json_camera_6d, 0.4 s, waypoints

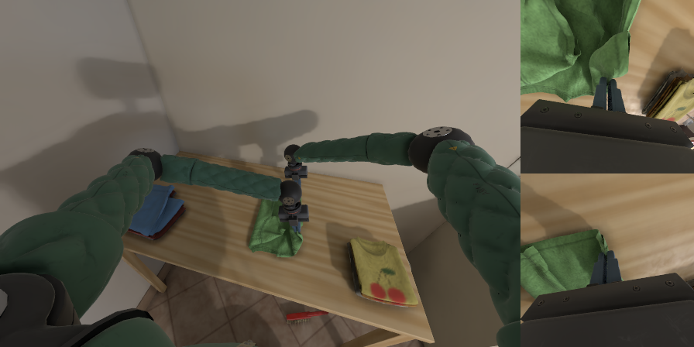R 206 67 982, 24 77 59, 93 -2 -35, 4. L 153 229 757, 25 78 57, 95 -9 -29, 5. Base. Camera 1554, 0 -75 -66
{"right": {"position": [0.206, 0.067, 0.982], "rotation": [0.263, -0.634, 0.727, 0.935, -0.018, -0.355], "gripper": 0.004}, "left": {"position": [0.153, 0.229, 0.757], "rotation": [0.175, -0.620, 0.765, 0.953, -0.090, -0.291], "gripper": 0.005}, "base": [0.000, 0.000, 0.000]}

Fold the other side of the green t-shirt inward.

{"right": {"position": [0.190, 0.061, 0.982], "rotation": [0.264, -0.635, 0.726, 0.912, -0.081, -0.403], "gripper": 0.006}, "left": {"position": [0.129, 0.219, 0.758], "rotation": [0.231, -0.613, 0.756, 0.916, -0.125, -0.381], "gripper": 0.006}, "base": [0.000, 0.000, 0.000]}
